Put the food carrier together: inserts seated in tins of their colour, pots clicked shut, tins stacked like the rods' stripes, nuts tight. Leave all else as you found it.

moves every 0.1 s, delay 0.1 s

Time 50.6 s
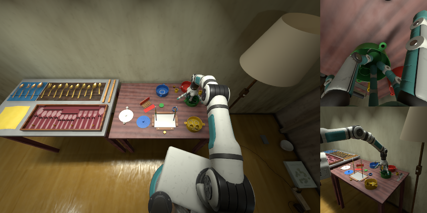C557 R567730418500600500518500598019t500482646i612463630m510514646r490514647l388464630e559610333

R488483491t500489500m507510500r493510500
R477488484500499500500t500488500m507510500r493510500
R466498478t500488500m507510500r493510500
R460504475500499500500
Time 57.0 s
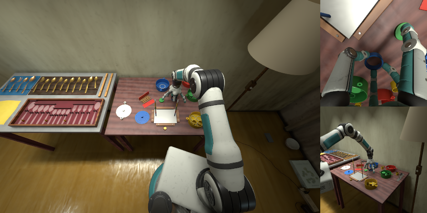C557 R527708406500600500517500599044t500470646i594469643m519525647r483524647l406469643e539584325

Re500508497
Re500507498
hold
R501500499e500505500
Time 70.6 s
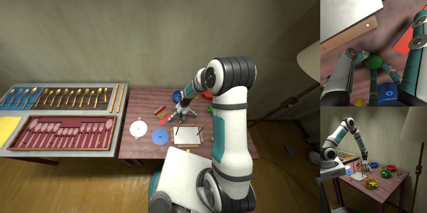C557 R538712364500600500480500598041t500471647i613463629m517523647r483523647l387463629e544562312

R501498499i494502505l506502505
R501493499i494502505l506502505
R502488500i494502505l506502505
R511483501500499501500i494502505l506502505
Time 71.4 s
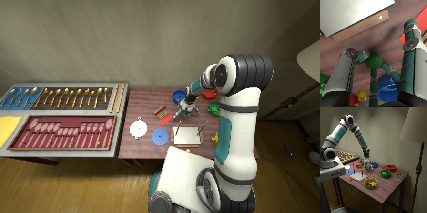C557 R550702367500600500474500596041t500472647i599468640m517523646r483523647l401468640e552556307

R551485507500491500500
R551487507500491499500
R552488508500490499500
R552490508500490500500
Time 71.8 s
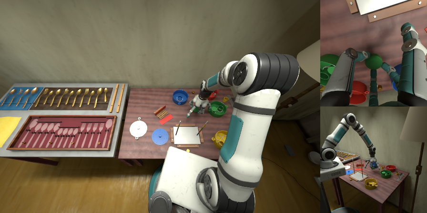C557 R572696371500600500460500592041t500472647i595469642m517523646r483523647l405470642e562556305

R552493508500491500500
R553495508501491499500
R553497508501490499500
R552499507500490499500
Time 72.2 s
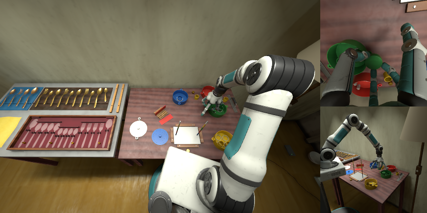C557 R595693375500600500446500584041t500472647i595469642m517523646r483523647l405470642e573560306

R550500508500491499500
R543503506500493500500
R533506504500494500500
R519508502
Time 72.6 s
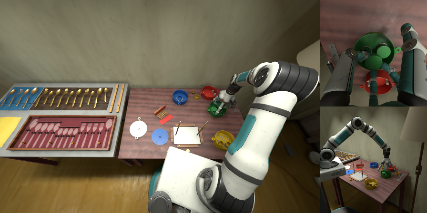C557 R616695378499600500436500577041t500472647i595469642m517523646r483523647l405470642e582567309

R507508501501499499500
R502504500
R500501499
hold
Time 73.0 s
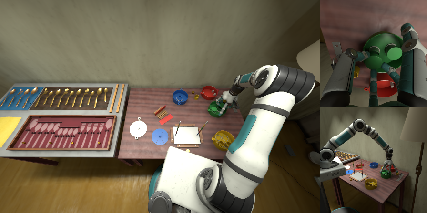C557 R619698379500600500434500575041t500472647i595469642m517523646r483523647l405470642e584569310

hold
hold
R499503499499500499500
R499507499
R499511499
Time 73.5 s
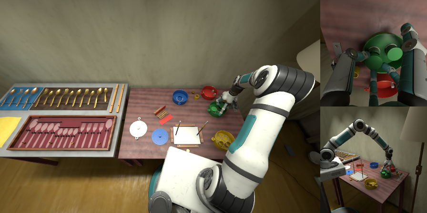C557 R619699379501600499434501575041t500472647i595469642m517523646r483523647l405470642e583570311

R500513499
R500511499
R501507499
R501502499
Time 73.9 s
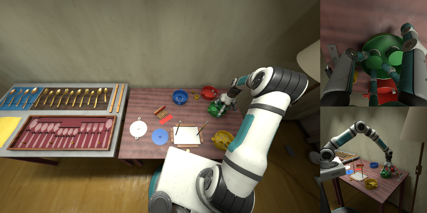C557 R619704379501600499434501575041t500472647i595469642m517523646r483523647l405470642e584573312

R500500499
hold
hold
hold
R500500499499500500500t500503499m498498500r501498499
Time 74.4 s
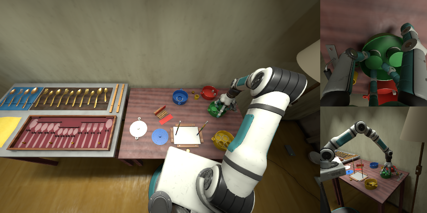C557 R619705379501600500434501575041t500472647i595469642m517523646r483523647l405470642e584573312

R500501499t500501500m500499500r500501500
Rt500499500m500501500
R500500499m501501500r499501500
R501496499500500500500t500499499r499501500
R501491499501500501500t500498500m501501500r499502500
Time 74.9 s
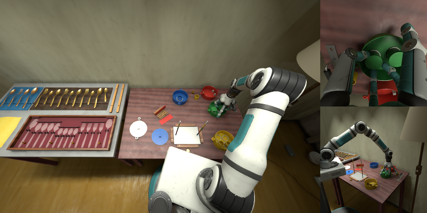C557 R619705379501600499434501575044t500470647i595469642m518524647r483524647l405470642e584572312

R501488499t500497500m501502500r498502500
R500489499t500498500i501500499l499500499
R499494499i509497494m500501500r499501500l491497494
Ri513496491l488496492
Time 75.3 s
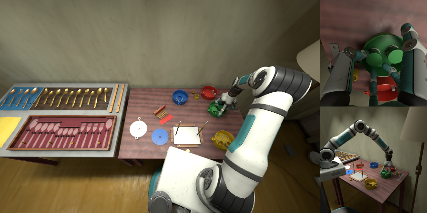C557 R619700379500600500434500575048t500468647i595469642m519526647r481526647l405470642e584570311

Ri514495490l488496492
Rl491497493
Rt500502500i507498494m499498500r501498500l492497493
Rt500506500m497495500r504495500
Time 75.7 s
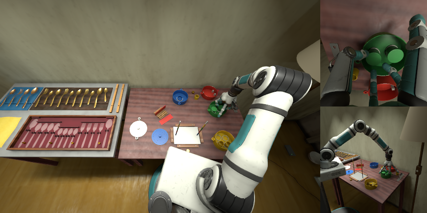C557 R619700379500600500434500575048t500468647i609464632m519526647r481526647l391465633e584570311

Rt500509500m495493500r505493500
Rt500511500m493491500r507491500
Rt500511500m493490500r507491500
Rt500508496i499500501m495493496r505493496l502500502
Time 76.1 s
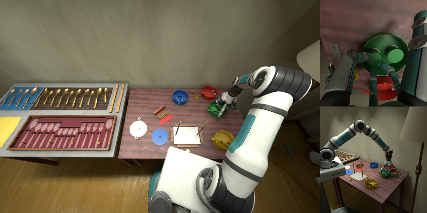C557 R619700379500600500434500575029t500478647i612464629m513519647r486519647l387464629e584570311

Rt500501499i501500500m499498499r501499499l500499500
Rt500501500m499498500r501498500l500499500
Rt500509497i498501502m495493497r505494497l501501501
Rt500521487i495501504m488484489r512484489l504502504
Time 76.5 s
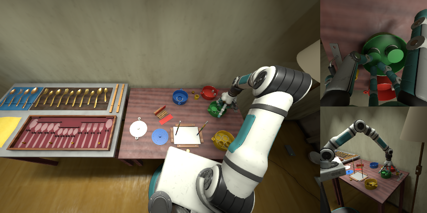C557 R619700379500600500434500575019t500483646i613464629m510514646r490514646l387463629e584570311

Rt500499501i501499499m500500501r500500501l500501500
Rt500499501i502499498m499499500r501499500l501500500
Rt500493504i497501502m501504502r499504502l506502505
R501503499t500494503i503499497m502505502r498504502l496499496
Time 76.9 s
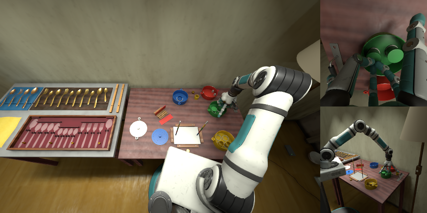C557 R619700379500600500434500575006t500490643i610464632m507508644r493509644l391465633e584570311

R501507499r498504503l496499497
R500508499l495498496
R500508499t500499501l496499496
R500511499m501501501l497499497
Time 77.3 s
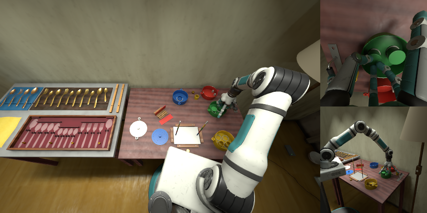C557 R619703379500600500434500575014t500485646i612463630m509512646r491512646l390464632e584572312

R500514498r499502501
R500517498t500499502
R500518499t500499501m501502501r499501501
R500519499t500503499i498501502m498499499r501498499l499499499
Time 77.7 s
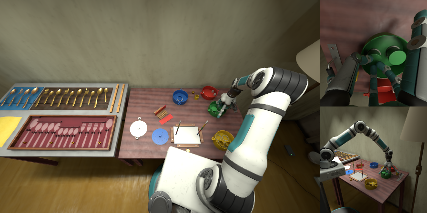C557 R620703380501600500434500575014t500485646i613463629m509512645r492512645l390464631e585573313

R499518498t500506496i494502505m496495497r503495497l502500502
R499512498t500510495m494493496r505492496l505502504
R499504498t500511494i494502505m494492495r506491495l507503506
R500495497t500510494i494502505m494493495r506493495l506502505
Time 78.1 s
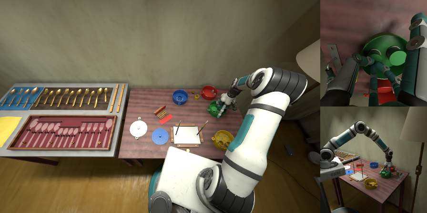C557 R619704380500600500434500575001t500493641i608465634m507506642r494506642l393465634e585572313

R500488497t500506497i494502505m494496497r505495497l506502505
R500488498t500490506i507498494m503508505r496508505l493498494
Rl491497492
hold
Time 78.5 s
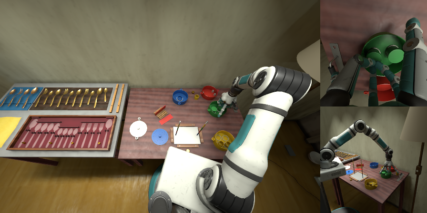C557 R619700379500600500434500575005t500490643i606466635m508508644r493508644l395466636e584570311

Rl494498494
R500498499t500497501m502503501r498503501l496499496
R500493499t500494500m503505500r497505500l496499496
R502489500500502500500t500491500m505507500r495507500
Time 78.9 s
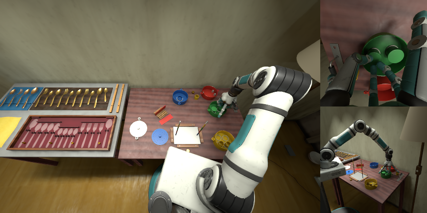C557 R619700379500600500434500575018t500483647i612464630m510514647r490513647l390465632e584570310

R510487503500508501500t500489500m506509500r494509500
R520488507499515502500t500490500m506509500r494509500
R529492511499522502500
R535497515498528502500r497504500
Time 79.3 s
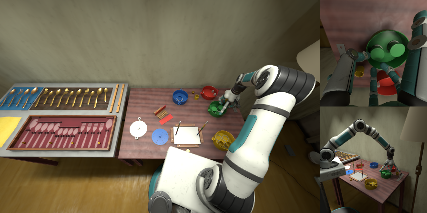C557 R625695381498600499448500585041t500471647i612464630m516523646r484523647l390465632e588573311

R535500518498530503500
R529501522498530503500
R516501529498528502500
R504503533497524501500
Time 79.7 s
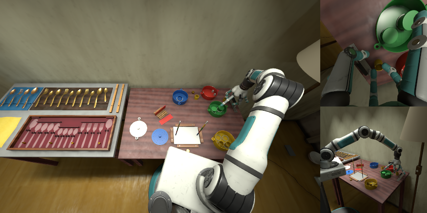C557 R638695391493600497491502600046t500469647i612464630m518525646r482525647l390465632e594589316

R496507529498518501500
R493511520500511500500
R496511510500505500500
R499508502
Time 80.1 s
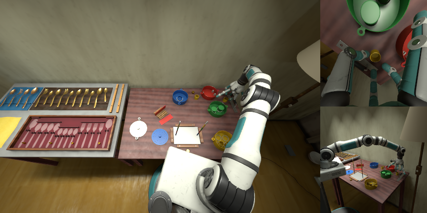C557 R637699402491600496515505599046t500469647i612464630m518525646r482525647l390465632e594604321

R500504499
hold
hold
hold
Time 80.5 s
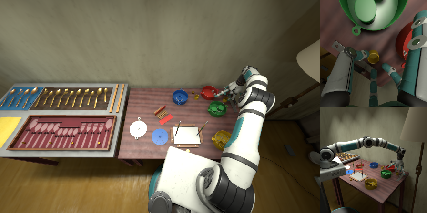C557 R637701402491599496515506599046t500469647i612464630m518525646r482525647l390465632e594605321

hold
R500502499
R500505499501500500500
R500509499
R500511499
R499510499
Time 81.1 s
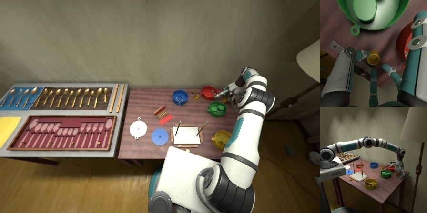C557 R637704402491599496515505599046t500469647i612464630m518525646r482525647l390465632e595607322

R499506499
R500502499
hold
hold
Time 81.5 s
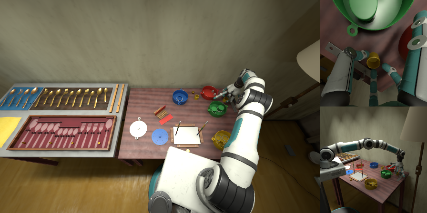C557 R637707402491600496515505599046t500469647i612464630m518525646r482525647l390465632e595608322

hold
Rt500503500m499498500r502497500l497499497
R500500499t500505500m498496500r503496500
Rt500505500r503496500
Rt500505500m498496500r503496500
Rt500505500m497497500r503496500
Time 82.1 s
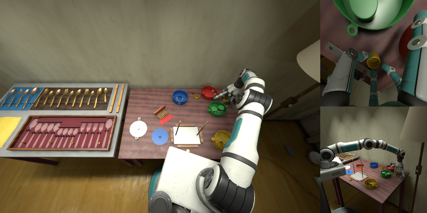C557 R637707402491600496515505599038t500474647i612464630m516522646r484522647l390465632e595609322

Rt500505500m497497500r503496500
Rt500501500m499499500r503495500
Rt500503498m499498499r502498498l498499498
Rt500506497i495501504m497496498r503496497l501500500
